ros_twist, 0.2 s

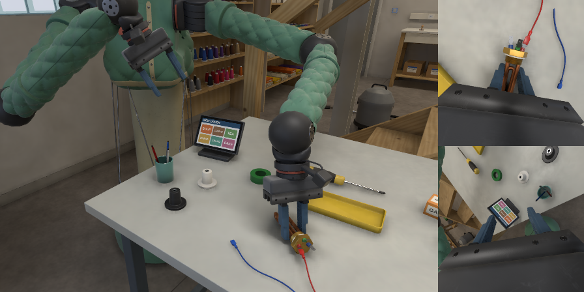R 681 193 1067, -6 48 -87, 42 -78 -46, 68. L 951 472 820, 28 6 -96, 22 -98 0, 27. Camera 1452 306 1253, -90 2 -43, 2 100 1

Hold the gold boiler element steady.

right_twist: {linear: {x: 0.062, y: 0.147, z: -0.060}, angular: {x: -0.50, y: -0.06, z: -0.32}}
right_gripper: {position: 0.064}
left_twist: {linear: {x: -0.022, y: -0.009, z: 0.001}, angular: {x: 0.00, y: 0.00, z: 0.19}}
left_gripper: {position: 0.044}
